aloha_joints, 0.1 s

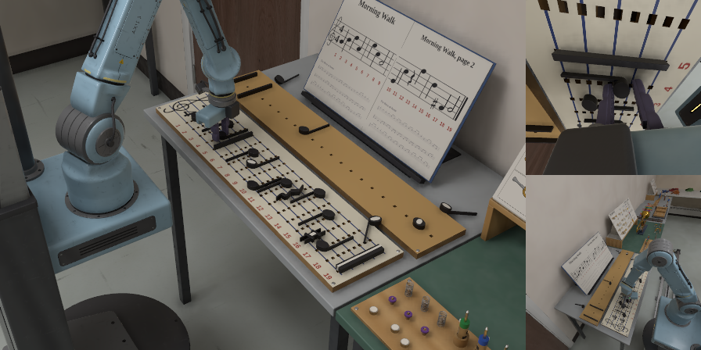R joints -17 29 -11 135 13 20 57, 413 50 14, -1 0 -100, -95 -33 1, 25. Torso joints 434. Base. Camera -312 -1283 1038, 42 67 -61, 84 -54 -1
[-0.300, 0.512, -0.191, 2.353, 0.221, 0.351, 0.987, 0.35, 0.434, 0.000, 0.000, 0.000]

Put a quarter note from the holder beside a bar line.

[-0.309, 0.499, -0.201, 2.352, 0.211, 0.369, 0.988, 0.35, 0.434, 0.000, 0.000, 0.000]
